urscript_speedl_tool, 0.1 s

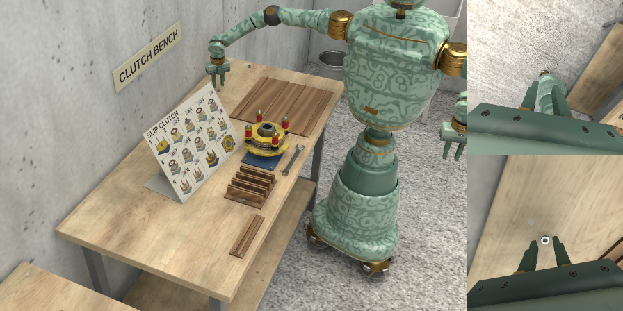R -83 1244 2082, 0 100 0, 94 0 35, 30. L 732 1057 1289, 0 100 1, -97 0 24, 27. Base. Camera 1273, 0 63 78, 100 1 0

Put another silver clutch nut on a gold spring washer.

speedl(in_tool([-0.004, -0.003, 0.012, 0.00, 0.00, 0.00]), a=5) # right
rq_move(186) # right
speedl(in_tool([0.000, 0.000, 0.000, 0.00, 0.00, 0.00]), a=5) # left
rq_move(191) # left
set_base([0.000, 0.000, 0.00])
